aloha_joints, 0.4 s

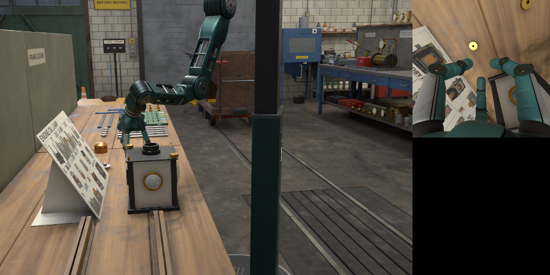R joints -62 21 78 -40 -100 -94, 334 333 112, -1 0 -100, -85 52 1, 35, tips 0 -26 153, 23 13 153, -22 13 152. Torso joints 827. Base. Camera -254 1669 517, 22 -95 -23, -97 -23 -1
[-1.085, 0.366, 1.368, -0.701, -1.741, -1.636, 0.24, 0.000, -0.026, 0.153, 0.023, 0.013, 0.153, -0.022, 0.013, 0.152, 0.827, 0.000, 0.000, 0.000]

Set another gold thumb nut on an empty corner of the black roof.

[-1.024, 0.357, 1.259, -0.695, -1.646, -1.551, 0.24, 0.000, -0.026, 0.153, 0.023, 0.013, 0.153, -0.022, 0.013, 0.152, 0.827, 0.000, 0.000, 0.000]
